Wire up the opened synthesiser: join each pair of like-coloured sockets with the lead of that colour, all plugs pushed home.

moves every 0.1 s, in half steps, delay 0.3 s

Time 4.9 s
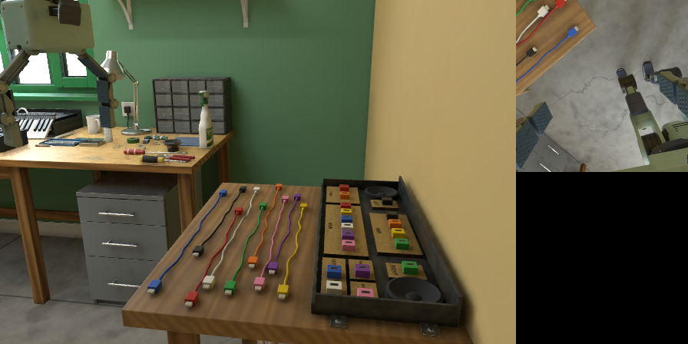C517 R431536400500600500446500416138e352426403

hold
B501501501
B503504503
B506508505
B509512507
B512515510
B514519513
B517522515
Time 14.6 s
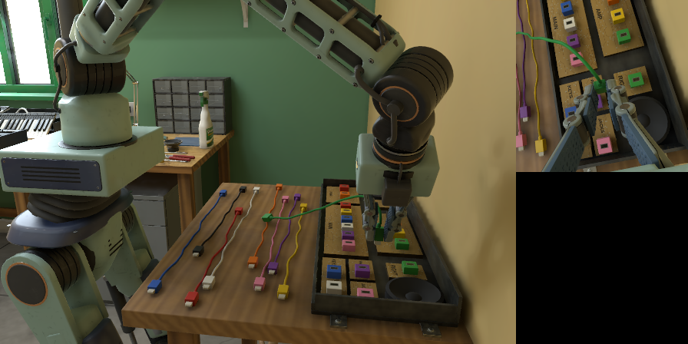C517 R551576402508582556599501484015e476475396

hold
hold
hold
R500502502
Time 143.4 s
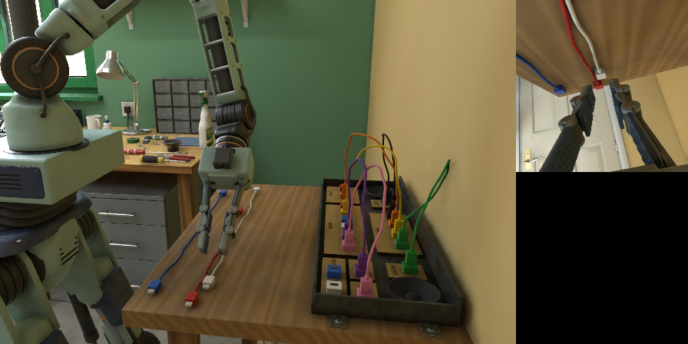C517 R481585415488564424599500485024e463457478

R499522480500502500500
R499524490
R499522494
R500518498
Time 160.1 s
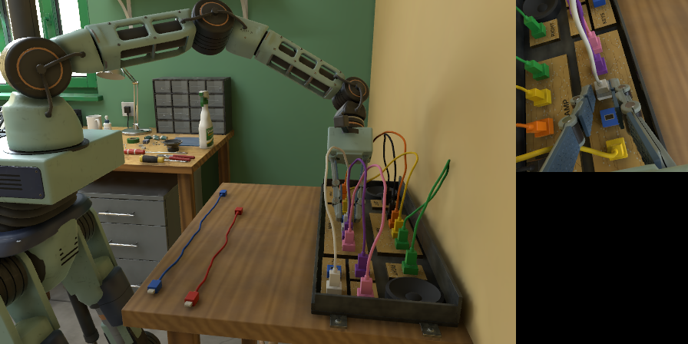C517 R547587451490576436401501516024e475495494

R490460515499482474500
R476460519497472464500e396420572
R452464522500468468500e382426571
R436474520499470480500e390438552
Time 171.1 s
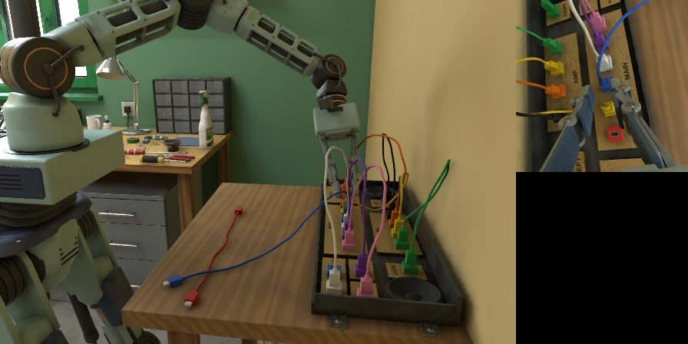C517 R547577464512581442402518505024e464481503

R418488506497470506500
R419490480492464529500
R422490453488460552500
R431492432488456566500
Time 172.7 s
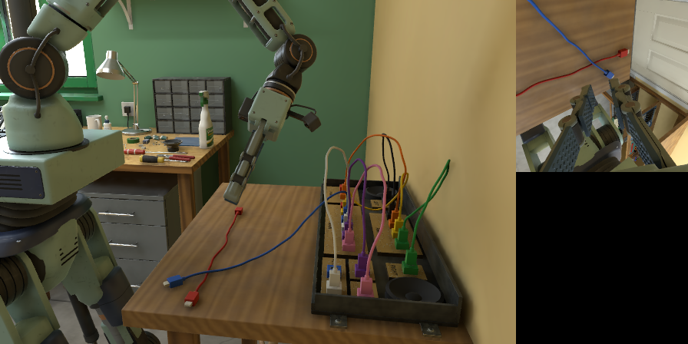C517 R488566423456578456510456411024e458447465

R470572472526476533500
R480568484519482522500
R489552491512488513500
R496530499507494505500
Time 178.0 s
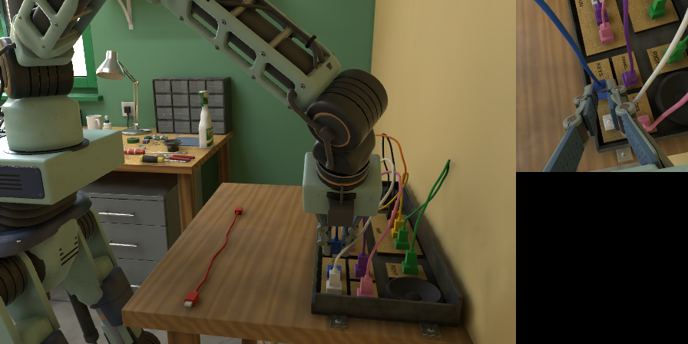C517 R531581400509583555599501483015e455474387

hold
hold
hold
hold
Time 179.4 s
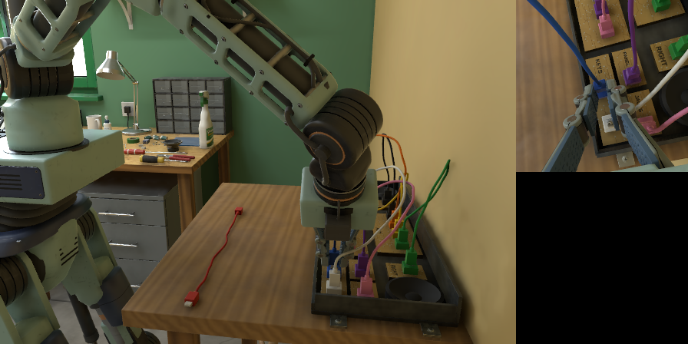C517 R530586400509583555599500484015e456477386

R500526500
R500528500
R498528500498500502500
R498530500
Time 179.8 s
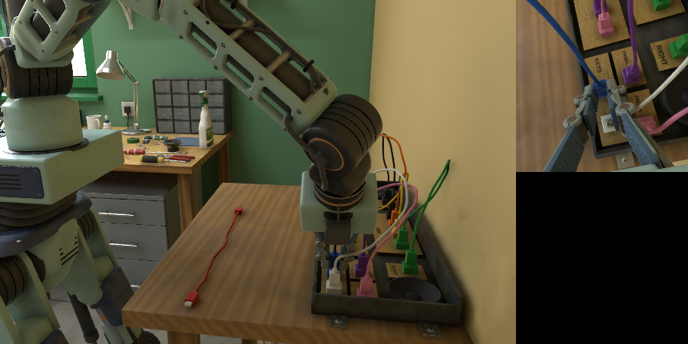C517 R530587400510582556599499484015e456478386

R498532500
hold
hold
R498524500e507498509
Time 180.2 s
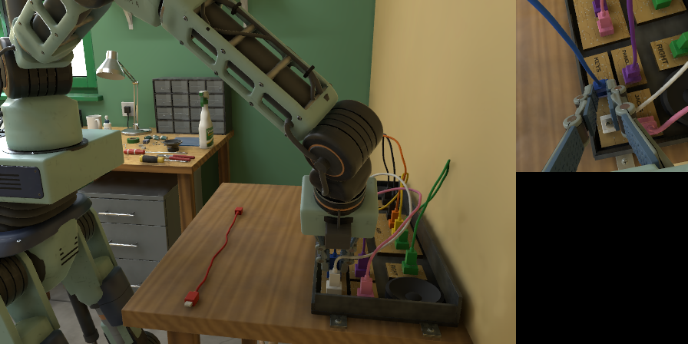C517 R530588400510582557599500484015e457480385

R498516500
R498508500
R498502500496500502510
R498500500498500502509
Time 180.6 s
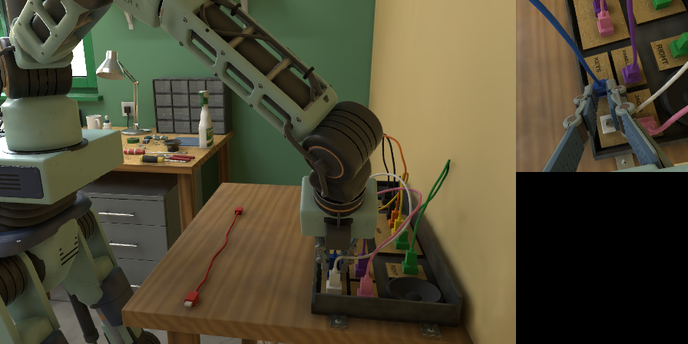C517 R530588400510582557599499484015e457480386

hold
R500500500498500500500
R500498500
R499484496499502496500
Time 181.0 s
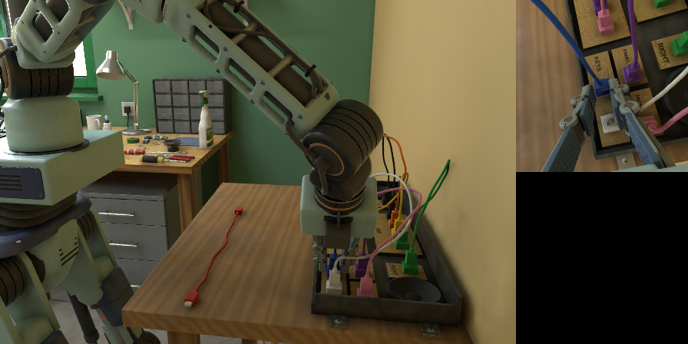C517 R530588400509582556599500484024e457478386

R497470490499504490500
R495460489496506486500
R491456489496510482500
R483456490493520473500
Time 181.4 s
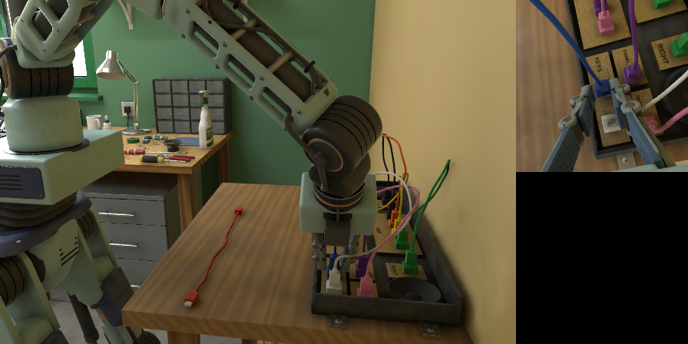C517 R530587400510583555599499483024e456477387

R466456490489532463500
R443464497491538473500
R426472505498544488500
R422482520517550510500
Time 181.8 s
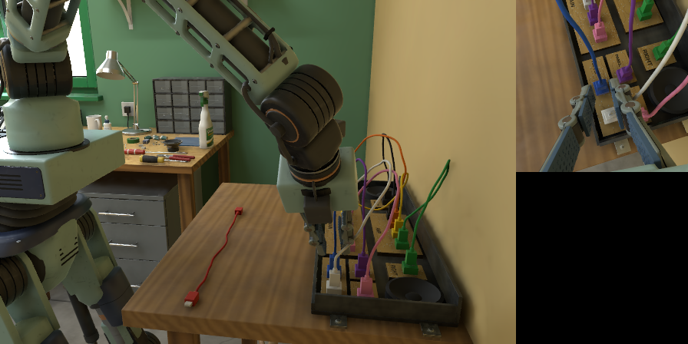C517 R528578397527582550595484474024e444464385

R421486528534558526500
R436488534547560538500
R448490539554562546500
R453492540555562550500
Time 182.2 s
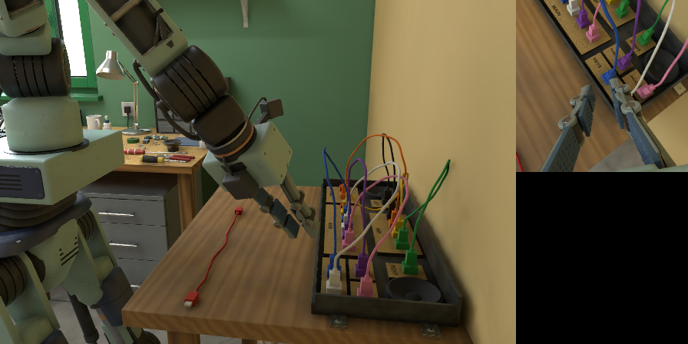C517 R513571398549579536579476444024e421450387

R452492538553560552500
R452490538551560554500
R452492538549560556500
R450492539546560559500
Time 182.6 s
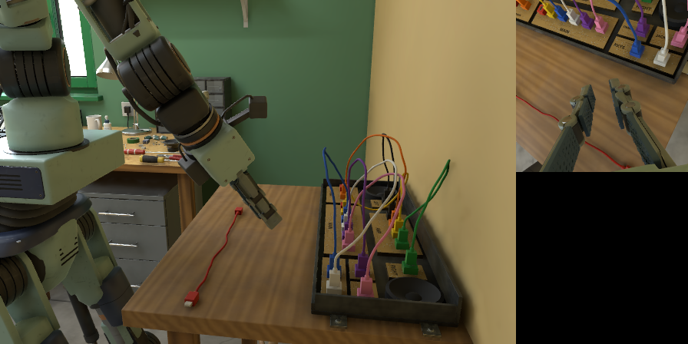C517 R501568406543579543545522413024e421442396

R450490537544560561500
R452490536542558561500
R452492536541560565500
R452492536539558568500
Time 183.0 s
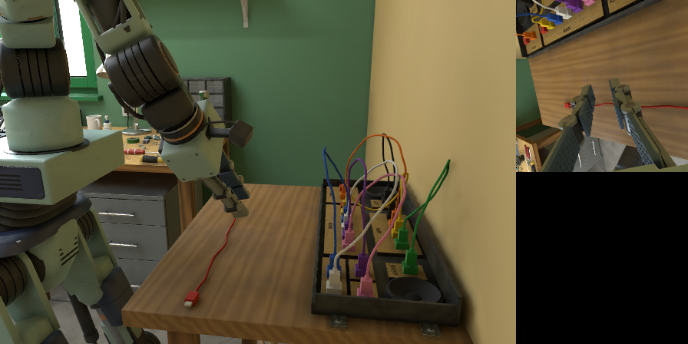C517 R490566414533577554486560421024e424439402

R452490538537556568500
R452490536533554570500
R450490537531554573500
R454492534527550571500
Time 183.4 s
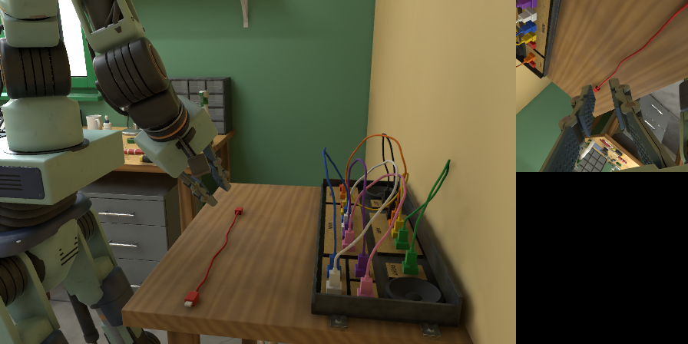C517 R480564422524573564429558460024e427437406

R461492529524544563500
R476496519515526538500
hold
hold
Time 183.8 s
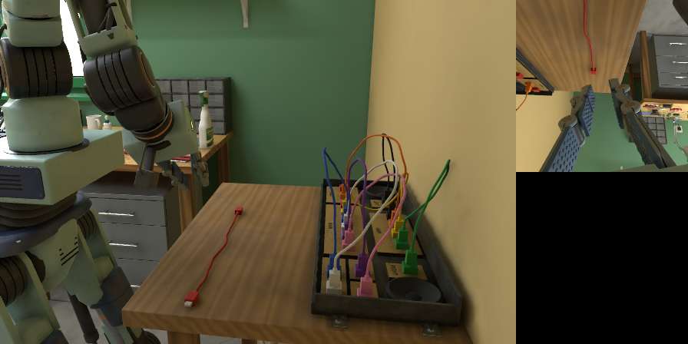C517 R470562430515567572402517504024e430437409

hold
hold
hold
B501504500
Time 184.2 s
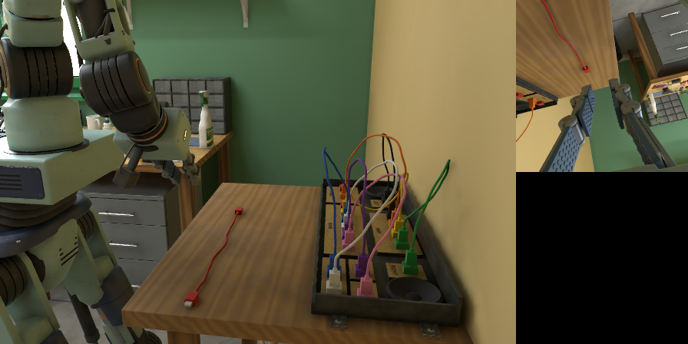C517 R467561432512565575401500517024e431437410

B504510500
B506517500
B508523500
B510528500
B512532500
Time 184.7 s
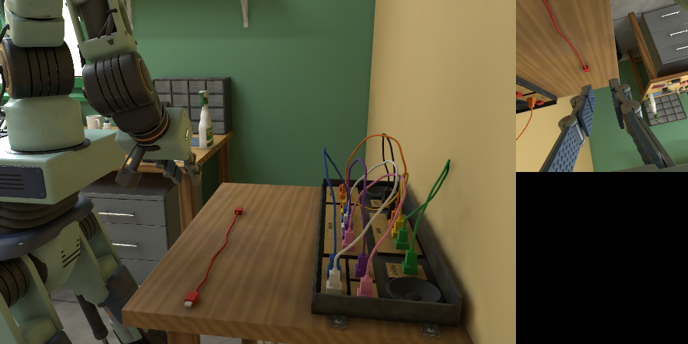C517 R467561434512565575401500516024e432437411

B513534500
B513534500
B512532500
B511530500
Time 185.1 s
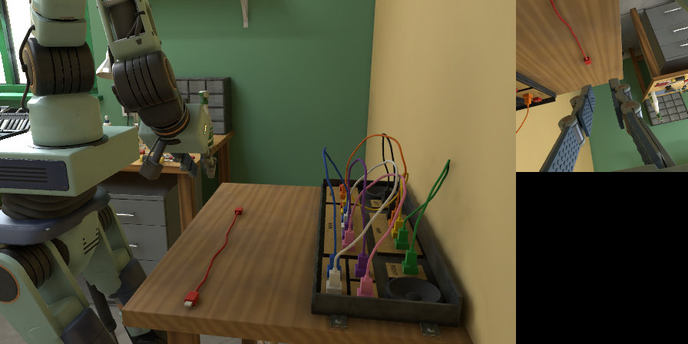C517 R474561445512565575401500516024e438437422

B509525499
B507521499
B505515500
B503507501
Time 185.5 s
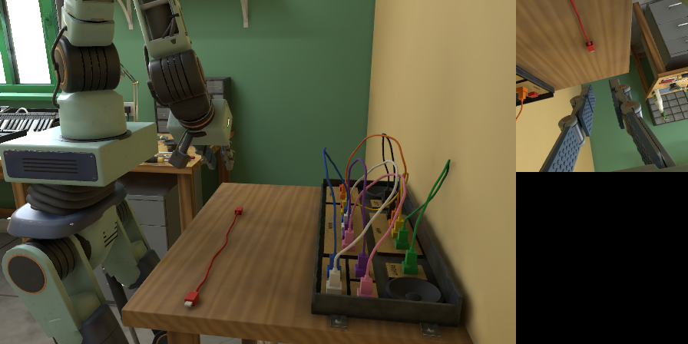C517 R481561458512565575401500516024e445437435

hold
hold
hold
hold
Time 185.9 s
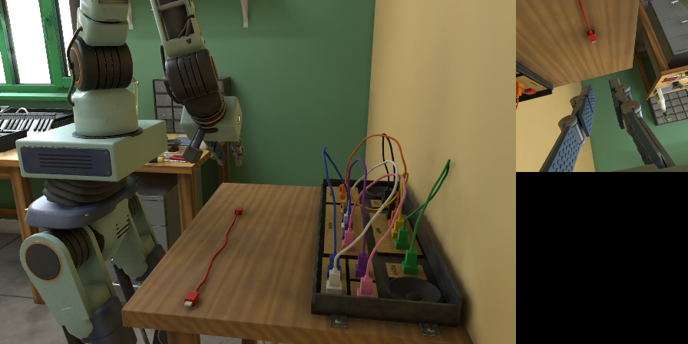C517 R485561464512565575401500516024e449437441

R500506502
R503532508
R504562514
R506580517
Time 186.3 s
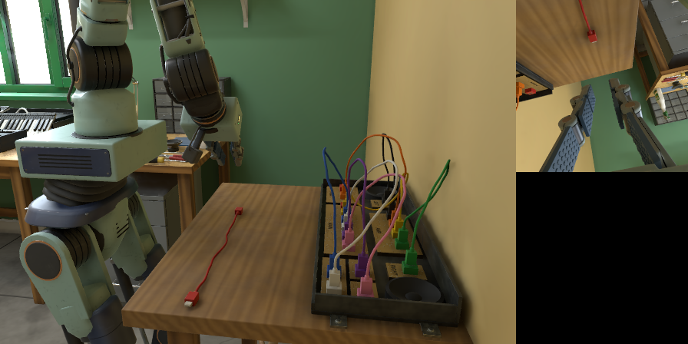C517 R485561464512565575401500516024e449437441

R506584517500500500500
R504578516
R504566514
R501536508
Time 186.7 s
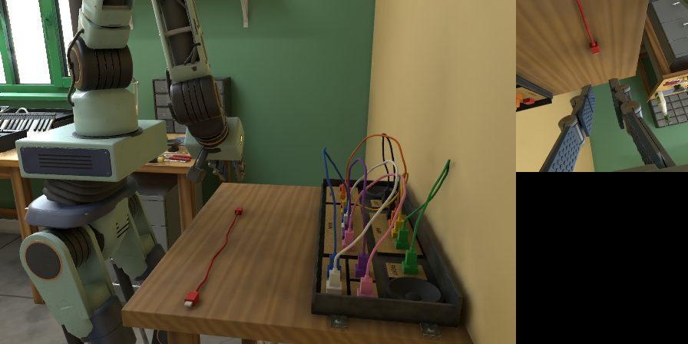C517 R486573466512565575401500516024e455444434

hold
R500500500
hold
R500502502
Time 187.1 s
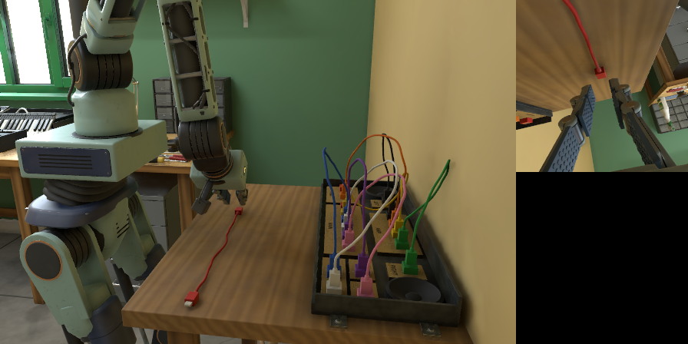C517 R486586469511564576401499516024e462455426

R502514514
R504528528
R504530532500502500500
R504526528
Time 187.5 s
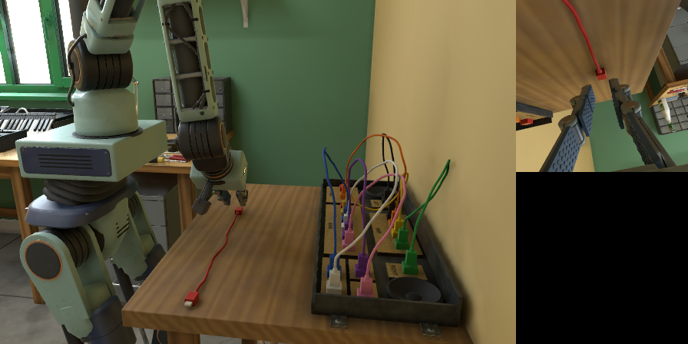C517 R486587470512565575401500516024e462454426

R503522522
R503518520
R502510512500500500500
R501504504500500500476
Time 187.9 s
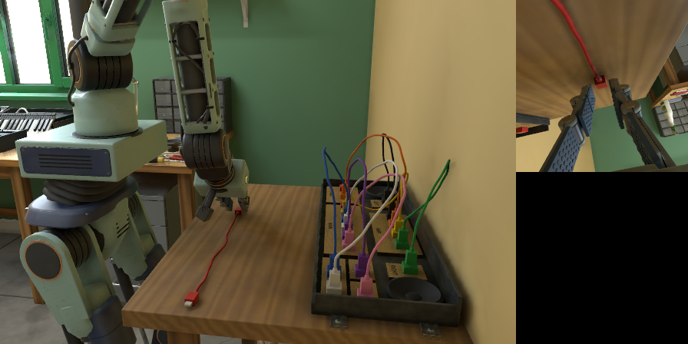C517 R487593476512565575401499516024e466459424

hold
hold
hold
hold
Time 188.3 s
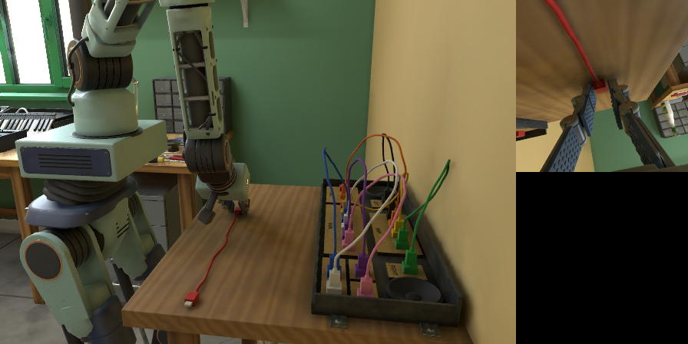C517 R487595478512565575401499516016e467462423

hold
hold
hold
R500474500484500504500
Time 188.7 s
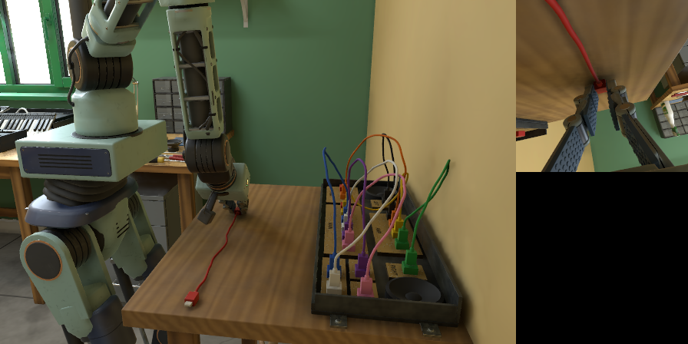C517 R487595478512565575401499516015e467462423

R502448500467500506500
R509436511453500508500
R521442520449498508500
R538460529451498510500e463426640
R549476538453500508500e480458613
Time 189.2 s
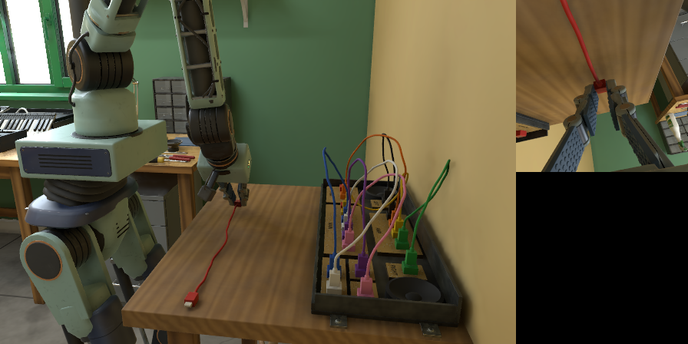C517 R488588478510577563401499517015e464451433

R553488540459502507500e498480597
R556492541460502505500e510494595
R556494543460502505500e516504597
R558494545460500505500e521512600
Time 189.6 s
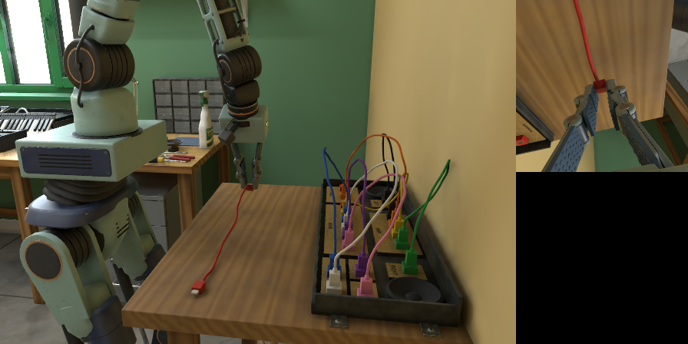C517 R496580484504595531401499516015e457433463

R563494549457500507500e529524605
R567494552451502508500e538538610
R575492555446502507500
R580492558442500507500
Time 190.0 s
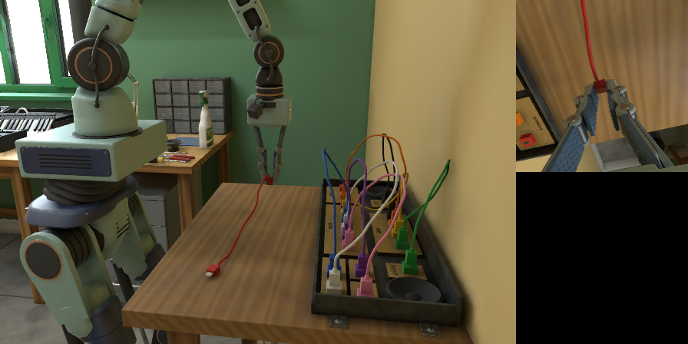C517 R509578493500600503401499516015e461434484

R582492560442500507500
R582494556444500507500
R582502544454500506500
R584510530466500504500
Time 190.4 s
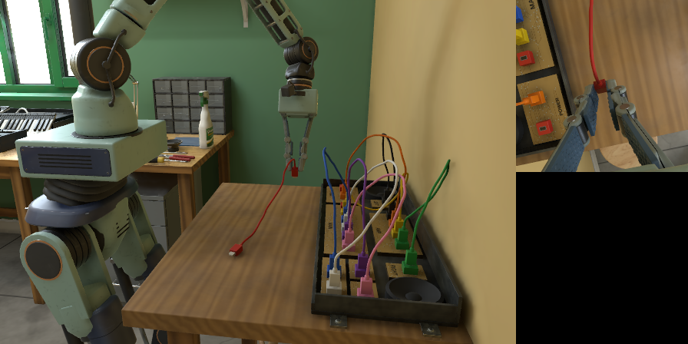C517 R526576506493593463401499516015e470446509

R584518508482500502500
R575522490494500501500
R562520484
R547514486
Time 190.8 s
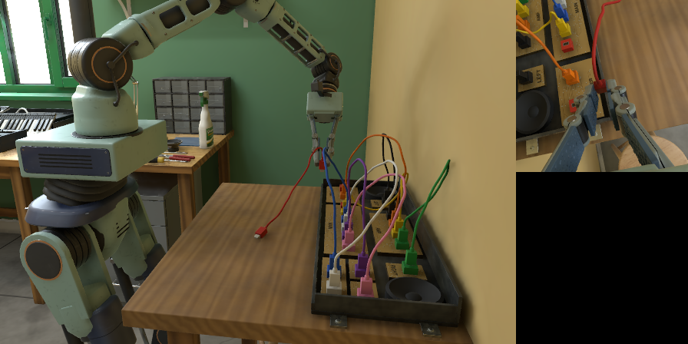C517 R545576515490577437401500516015e482473528

R525508493
R508504497
hold
hold
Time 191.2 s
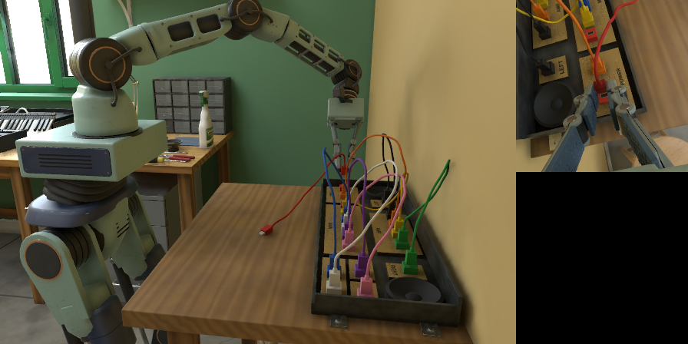C517 R557579512490576436401501517015e490488527

hold
hold
R498510500
R498522502498500502500
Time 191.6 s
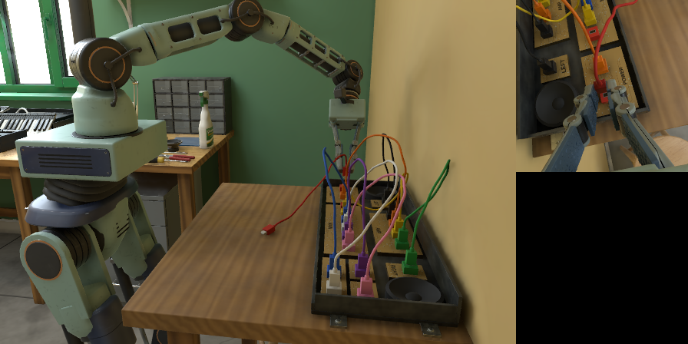C517 R557580512490576436401501516015e491489526

R498526502
R500520502
R500516500
R500514500
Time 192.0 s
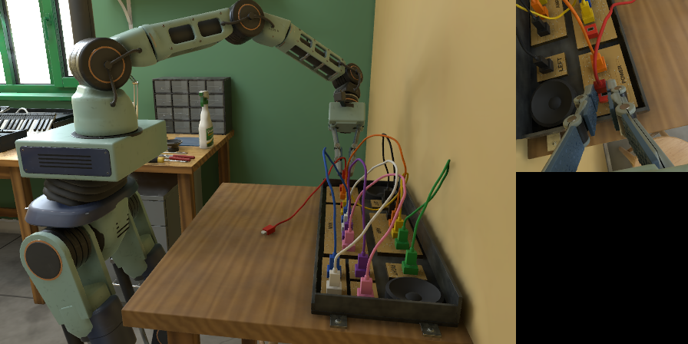C517 R557583513489575435401500516015e491491527

R500514500
R500518500
R500522500
R500528500
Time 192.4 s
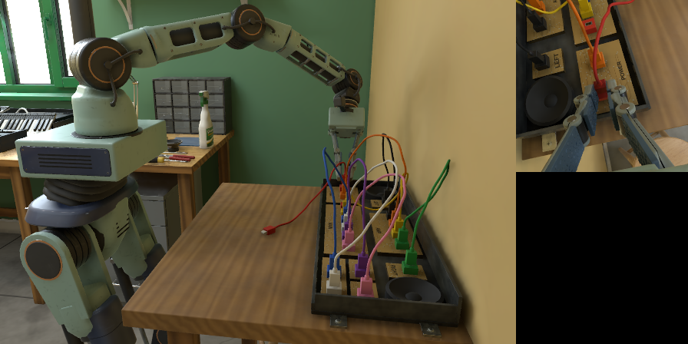C517 R557585513489575435401500516015e492494527

R500532498
R500532498
R500528500
hold
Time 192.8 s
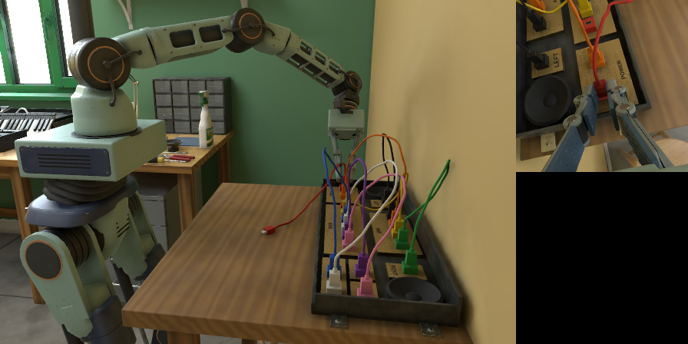C517 R557587513489574434401500516015e492496527

hold
R500522500
R500516500
R500508500
R500504500504498501510
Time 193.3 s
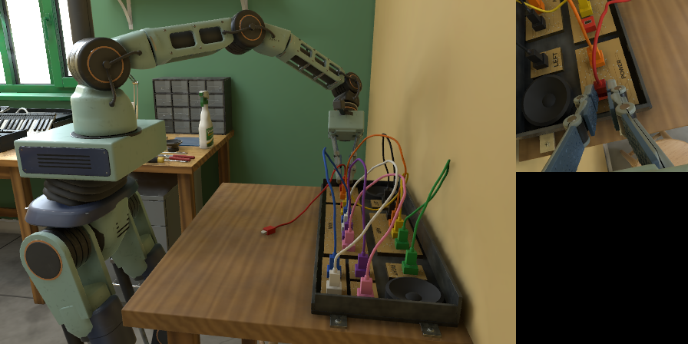C517 R557587513489574434401501516015e492498528

R500502500502498502509
R500502500502500500500
hold
hold
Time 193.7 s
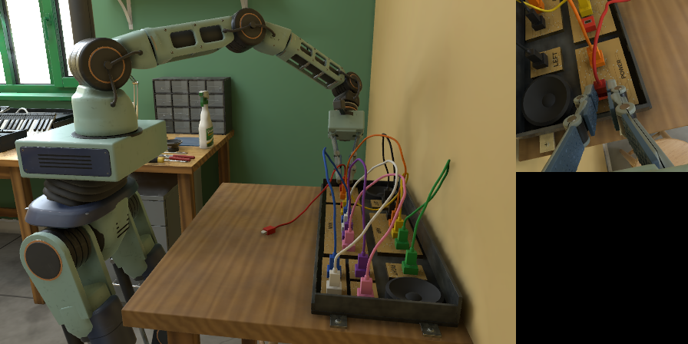C517 R557587513489575434401500516015e492496528

hold
hold
hold
R500496500
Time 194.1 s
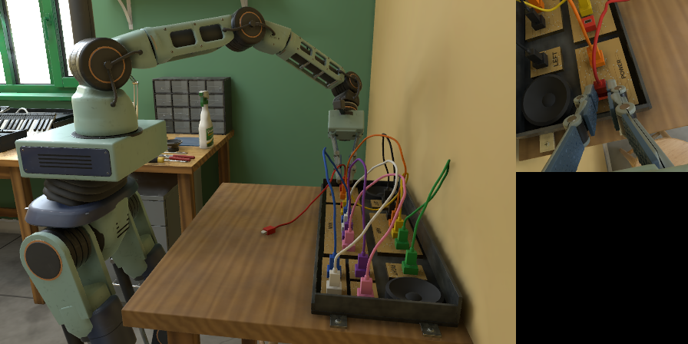C517 R557587513490575435401500516016e492495528

R501484504499498496500
R499470508499496492500
R498462512498494488500
R496460513498492484500
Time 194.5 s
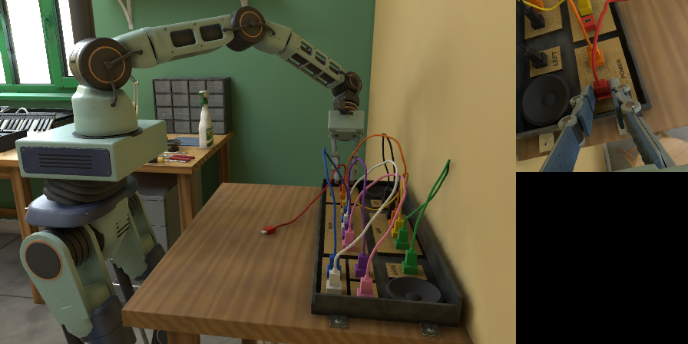C517 R557587513489575435401500516024e492495527

R488460516499482474500
R478460519497472464500
R454466522498468468500e401400531
R434474522499468480500
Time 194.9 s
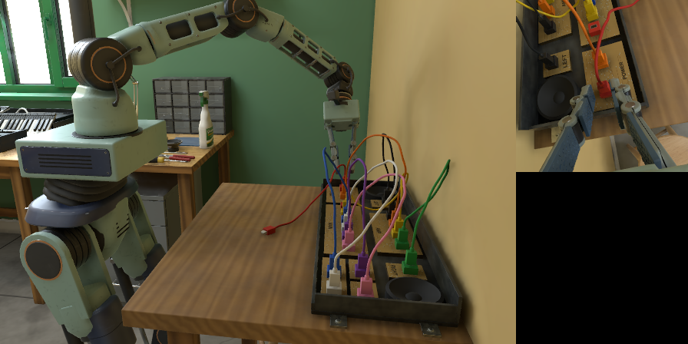C517 R557580515499575434401509512024e487485531

R421480514499468496500
R418484504497468510500
R431488477492462535500
R449492446486456562500
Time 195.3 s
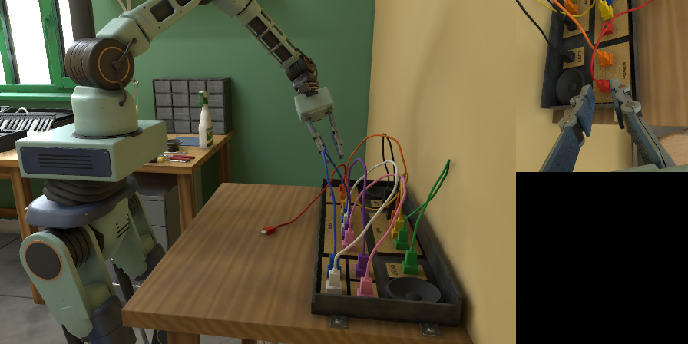C517 R548572519529572437405530490024e467464537

R468494425483454577500
R478494424488456580500
R480492424492456582500
R482494424498456581500
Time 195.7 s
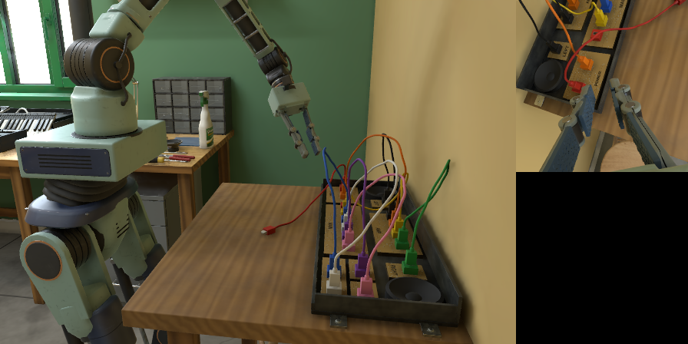C517 R533569515529576442408506461024e459451529

R480494422502454580500
R480494424508454578500
R480492424512452581500
R481494426516452579500
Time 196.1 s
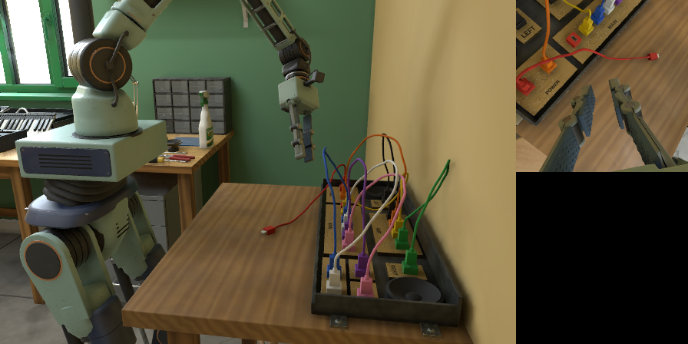C517 R528568498501582442439455435024e471448513

R481498426522454576500
R478500424526456577500
R477518426530456575500
R478540436533460568500
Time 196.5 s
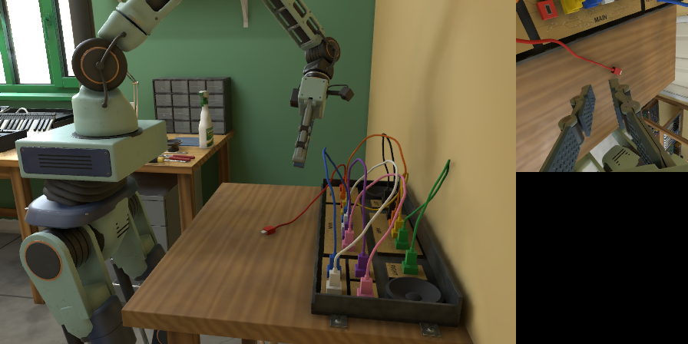C517 R524567482473579445497442419024e481452499

R478560450531466557500
R482574466525472541500e542564462
R484568482517480524500
R489554491512488515500
